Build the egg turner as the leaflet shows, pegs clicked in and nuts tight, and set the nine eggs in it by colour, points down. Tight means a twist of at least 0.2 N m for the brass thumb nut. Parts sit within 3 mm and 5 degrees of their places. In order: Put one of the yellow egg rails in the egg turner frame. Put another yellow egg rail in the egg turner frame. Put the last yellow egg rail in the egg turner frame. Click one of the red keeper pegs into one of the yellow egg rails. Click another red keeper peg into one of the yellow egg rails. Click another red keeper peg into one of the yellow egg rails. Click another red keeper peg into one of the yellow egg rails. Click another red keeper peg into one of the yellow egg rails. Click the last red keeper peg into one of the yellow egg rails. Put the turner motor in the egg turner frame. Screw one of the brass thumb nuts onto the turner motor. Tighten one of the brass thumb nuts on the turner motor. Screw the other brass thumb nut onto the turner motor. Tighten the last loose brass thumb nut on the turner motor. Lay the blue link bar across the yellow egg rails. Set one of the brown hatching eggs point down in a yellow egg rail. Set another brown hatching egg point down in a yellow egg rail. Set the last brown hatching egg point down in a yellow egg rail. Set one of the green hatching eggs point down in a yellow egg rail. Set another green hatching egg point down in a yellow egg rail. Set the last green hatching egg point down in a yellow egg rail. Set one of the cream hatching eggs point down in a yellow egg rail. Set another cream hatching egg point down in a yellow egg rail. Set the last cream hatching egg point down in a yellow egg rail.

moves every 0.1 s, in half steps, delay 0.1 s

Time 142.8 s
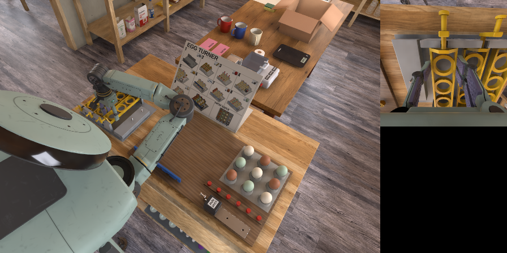C554 R419733434500600500418500557053e502682400

R500512500
R500512500
R500512500
R500510500
R500500500500500500500
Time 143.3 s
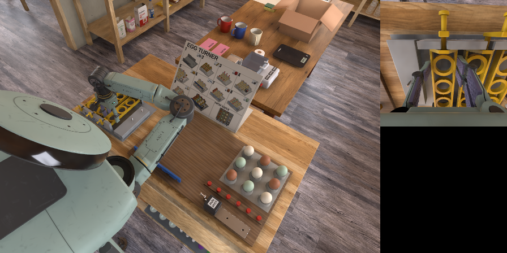C554 R419736434500600500418500557053e502683400

hold
hold
hold
hold
hold
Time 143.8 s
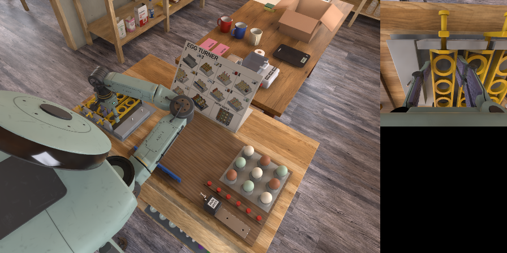C554 R419736434500600500418500557053e502683400

R500500500500500500515
R500498500500500500505
hold
hold
hold
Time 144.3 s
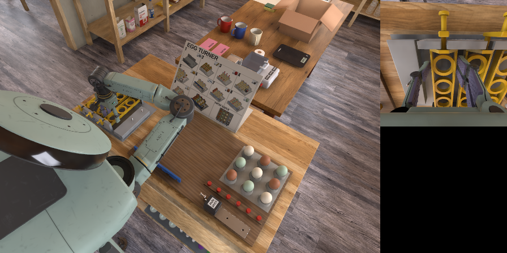C554 R419736434500600500418500557058e502683400

R500484500
R500460500
R513436491
R531420478500500500472
R553428461
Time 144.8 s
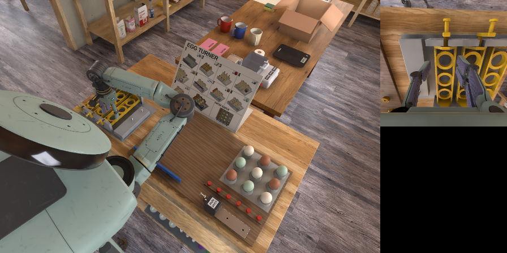C554 R420726433500600500418500557058e503679399

R574446446
R587472436
R592486435e575502416
R595496433e575490396
R595500430e570496389
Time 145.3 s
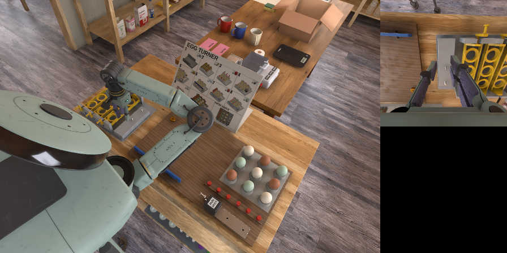C554 R441716418499600501418499557030e518676382

R594500431497502500500e562504385
R592500433e554500374
R595502430e544498364
R595502430e534498356
R596502432499502498500e522506355
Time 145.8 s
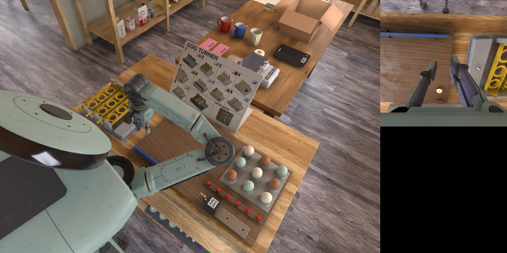C554 R465716401499600501419499558030e534676350

R594500431e508504352
R594500431e492498347
R594500431e479496349
R595502430e468500355
R592502433e456496366
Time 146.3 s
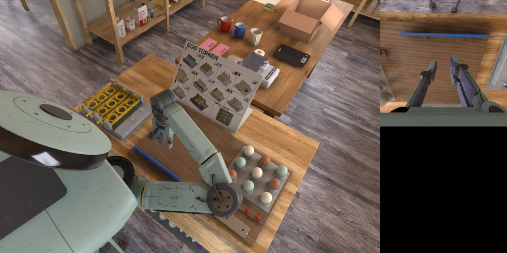C554 R489716383499600501419499559030e535677311

R592502433497502500500e449496376
R595500430e441494389
R593502434e436486403
R593504434e443496418
R590514434e459524434
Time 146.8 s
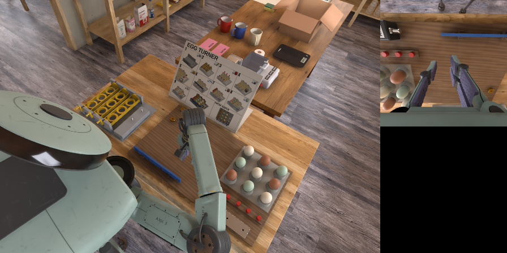C554 R513716366499600500420499559030e522676280

R590528434e457520442
R577546446e462514451
R558560460500502497500e475524466
R535564477e490532480
R517558490
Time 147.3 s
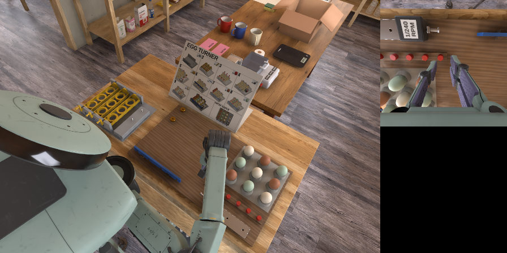C554 R532727352499600500420499560030e512681266

R503534498499500498500
R498514501
hold
hold
hold
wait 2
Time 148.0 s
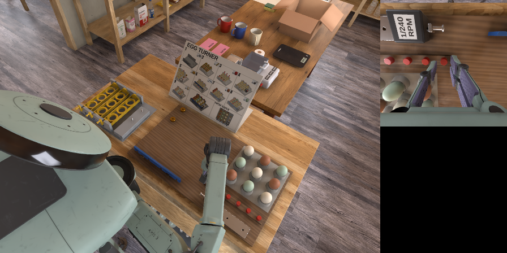C554 R533733351500600500420500560030e512685265

R500512500
R499524498
R499526498
R500520500
R500512500
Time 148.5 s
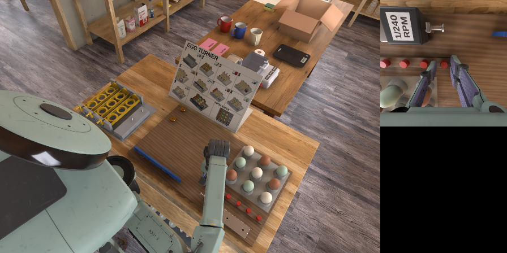C554 R533737351500600500420500560030e512687264

hold
hold
R500500500500500500470
hold
hold
hold
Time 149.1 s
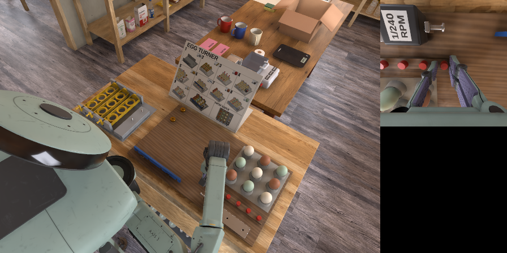C554 R533738351500600500420500560023e512688264

hold
hold
hold
hold
hold
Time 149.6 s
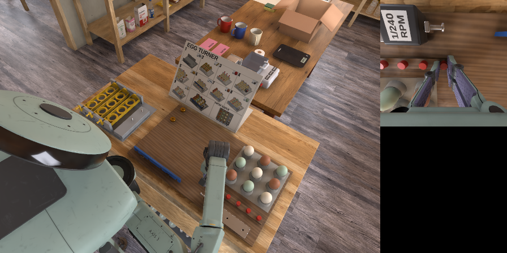C554 R533738351500600500420500560016e512688264

hold
R498470501
R495438506
R483418520
R467416539
R449430559500498500500e524442549
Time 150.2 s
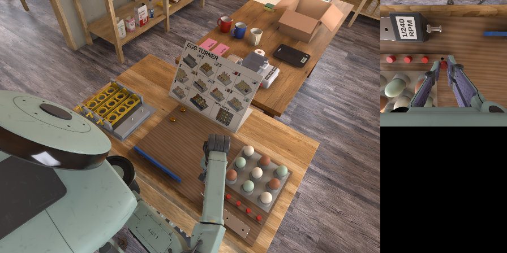C554 R531728353500600500420500560016e512682266

R437454573e529444560
R430474584e533446572
R427488586e535452578
R427498586e545476589
R425500587e550492599
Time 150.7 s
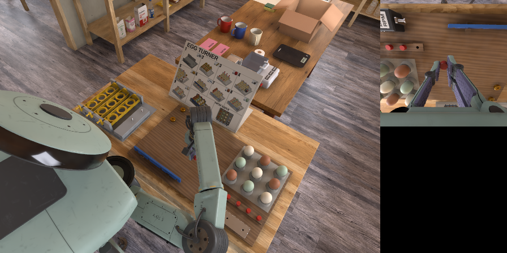C554 R515716371501600499420501559016e520668282

R425502587e553504610
R427500586e545502619
R426500589501498502500e539506625
R428500588e528506626
R427502586e512498625
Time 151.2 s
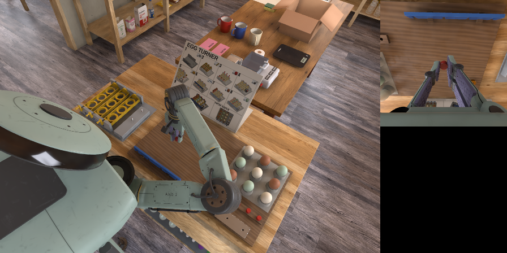C554 R496716394500600499419501559016e531666312

R425502587e507506631
R425500587e495502628
R427500586e483498619
R427500586e478512623
R426500589e470514621
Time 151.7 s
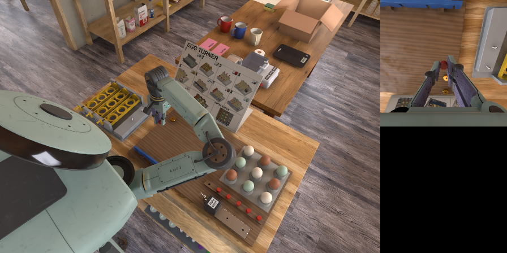C554 R477716416500600499419500559016e531666345

R429502586502498499500
R428500585
R425500587
R428500588
R428500588
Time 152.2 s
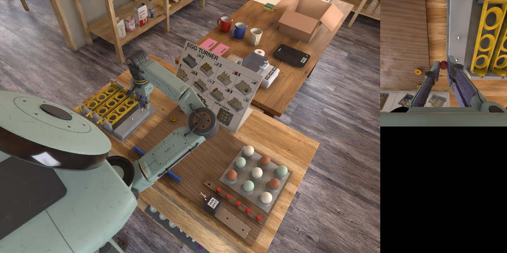C554 R458716438501600499419501558016e519666374

R428500588
R428500588503498500500
R428500588
R428500588
R429502586
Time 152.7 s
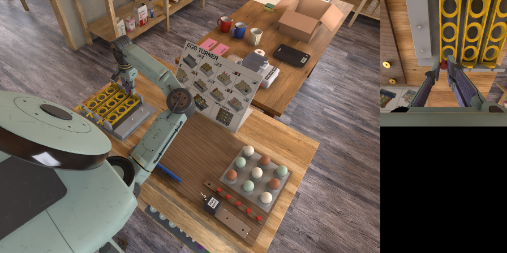C554 R439716461500600499418501557016e499668396

R429504586
R431508585
R436514579
R446520569
R465528548
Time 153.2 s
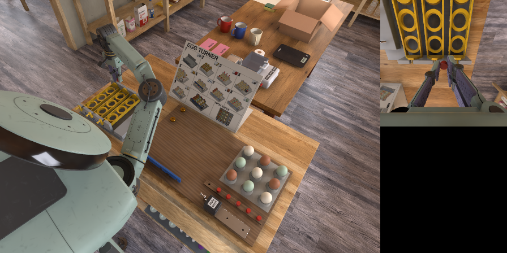C554 R420718482500600499418501557016e472673411

R482534526
R497522510
hold
hold
R501500502
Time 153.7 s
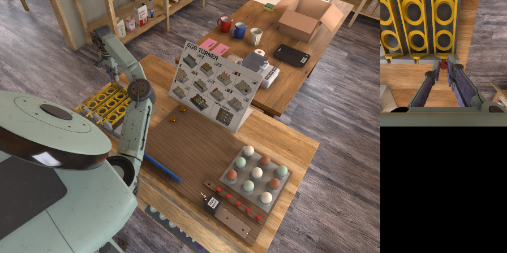C554 R415723489500600500418500557016e464677414

hold
hold
hold
R500502500
hold
R500506503
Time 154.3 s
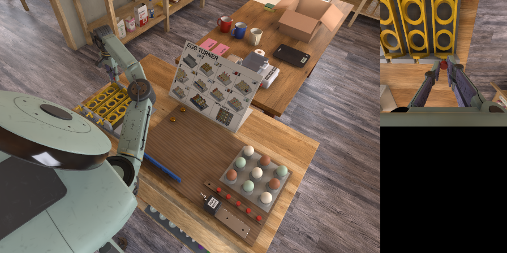C554 R415723489500600500418500557016e463677414

R500508503
R500512500
R500510500
R500510500
R501512502
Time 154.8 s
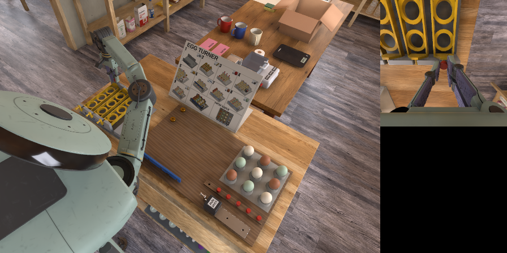C554 R415725489500600500418500557016e464678415

R501514502
R501516502
R501518502
R501520502
R501518502
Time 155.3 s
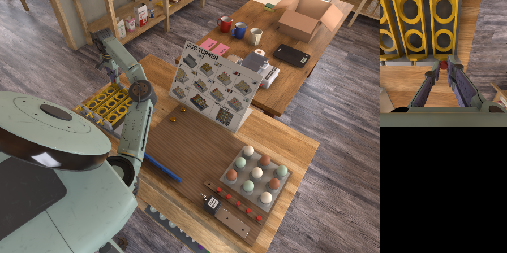C554 R415727489500600500418500557016e464678415

R501502502
hold
hold
hold
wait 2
R501502502500500500514
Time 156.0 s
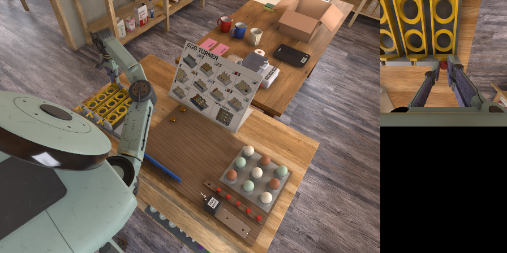C554 R415727489500600500418500557016e464678415

R501502502500500500511
hold
hold
R499492498
R499474498
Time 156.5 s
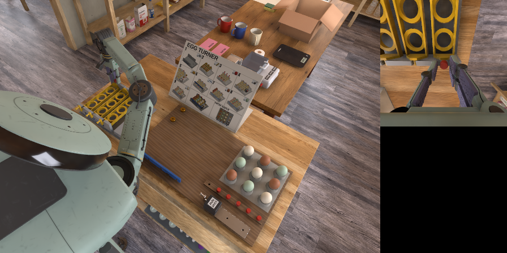C554 R415727489500600500418500557027e464679415

R511456487
R533450461501502502500
R557460436500508500503
R571474421500520500500
R573488417498534501500
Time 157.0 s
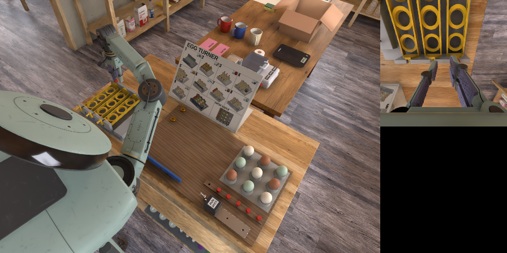C554 R423717480500600501420500560029e474673410

R576496414498548501500
R578500410496556501500e600486434
R575500413497560500500e592498435
R573500414498562501500e587498429
R576500414498564501500e583492420
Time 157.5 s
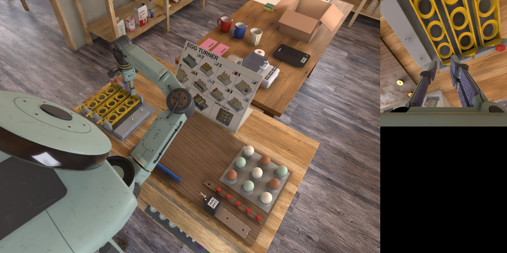C554 R442716458500600501455499589030e502668394

R577500412498564501500e578506420
R575500413496564501500e571510418
R576502414496562501500e563502410
R576500414497562500500
R575500413497564500500
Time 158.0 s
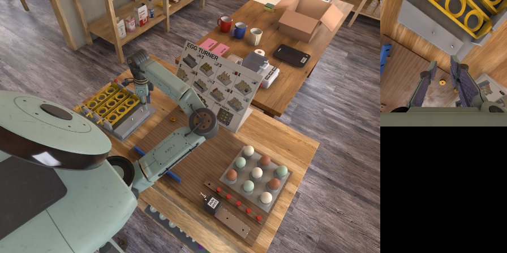C554 R462716436500600501509499600030e521668372

R577500412498564501500e546504390
R575500413498564501500e545524395
R576500414497562500500e537522391
R578500413497564500500
R575502413497564500500
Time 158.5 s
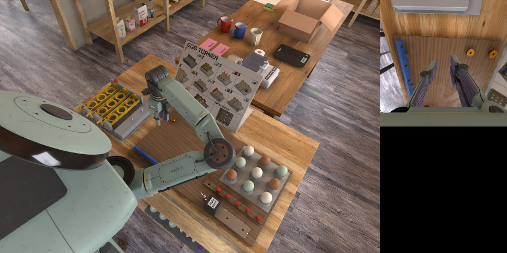C554 R481716413500600501561499579030e533670344

R573500414498562501500
R575500413498562501500
R577500412500564500500
R577500412499564498500
R576500414497562500500
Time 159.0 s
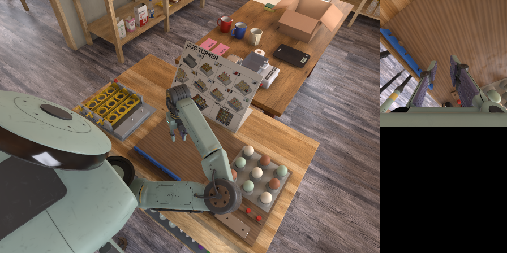C554 R501716391500600501594500534030e533671310

R576500414497562500500
R575500413498564501500e445494394
R575500413500562500500e436488403
R575502413499562498500
R575504416499560498500
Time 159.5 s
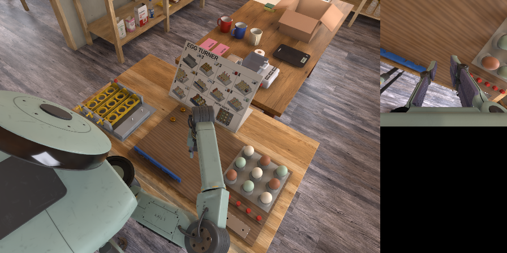C554 R520716369500600501598501479030e520671281

R575510416497556500500
R571522418497544500500
R566540424499532498500
R550558443499518498500
R533564464
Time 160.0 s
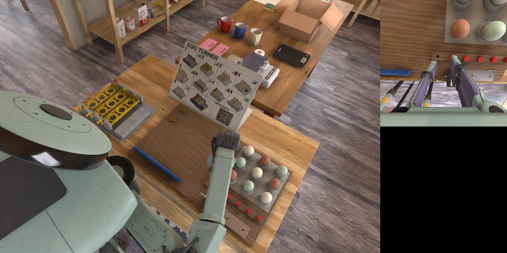C554 R538723348500600500581500442030e508675265

R515556484
R503540498
R500520500
R501504502502500499500
hold
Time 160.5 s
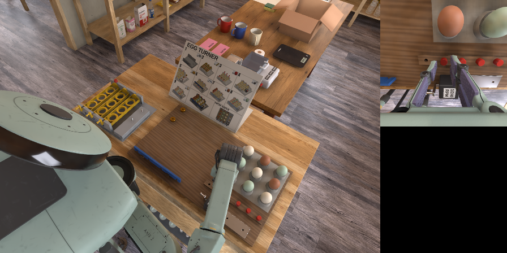C554 R541733344500600500580500441030e507681262

hold
R498500501
hold
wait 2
R500512500
R500524500
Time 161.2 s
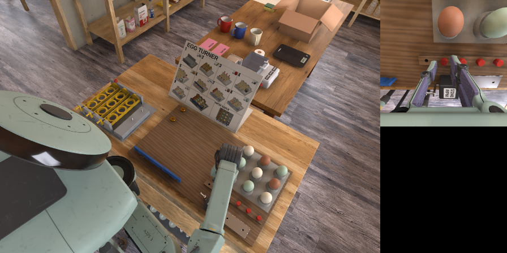C554 R541733345500600500580500441030e507681261

R502526499
R500520497498500501500
hold
hold
hold
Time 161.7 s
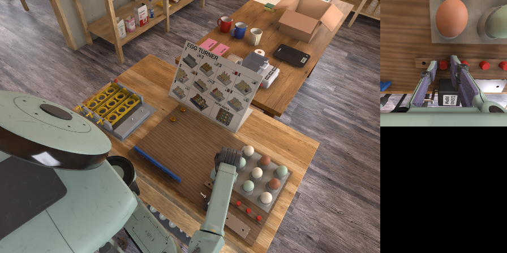C554 R542738344500600500580500441030e507683261

R500500500500500500470
hold
hold
hold
hold
hold
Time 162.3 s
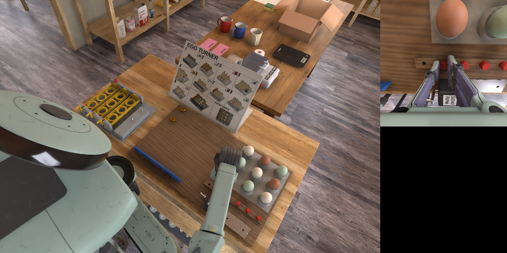C554 R542738344500600500580500441017e507683261

hold
hold
hold
hold
R498470501
R495438506
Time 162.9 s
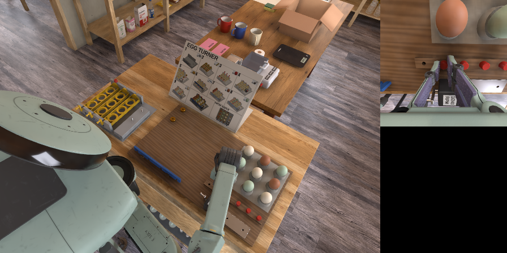C554 R542738344500600500580500441016e507683261

R481416524
R465414543
R447432563
R436454579
R429476586
